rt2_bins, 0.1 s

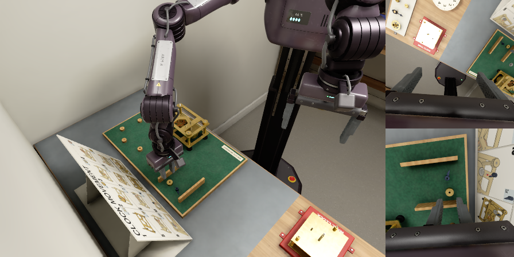R 568 -309 85, 0 0 -100, 90 -44 0, 26. L 541 62 407, 0 0 -100, 0 -100 0, 110. Base. Camera 999 -26 811, -64 -28 -71, -38 92 -2

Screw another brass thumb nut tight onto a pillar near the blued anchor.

0 128 127 122 127 128 153 194 128 128 128 128 128 128 0 128 128 128
